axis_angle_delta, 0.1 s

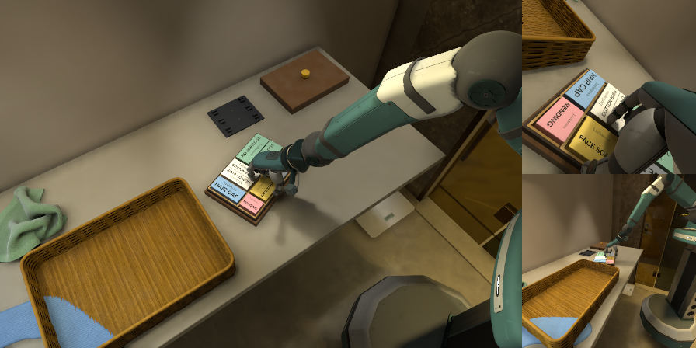R 668 26 874, 2 10 -99, 99 -13 1, 39, tips 15 9 124, 15 84 126, 6 43 74. Base. Camera 433 478 1704, 26 -48 -84, -88 -48 0

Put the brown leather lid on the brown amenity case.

position: -0.1 -0.6 0.9; rotation: -0.81 0.00 -0.59 0.2; thumb: 0.0 0.0 0.0; index: 0.0 0.1 0.0; middle: 0.0 0.0 0.0
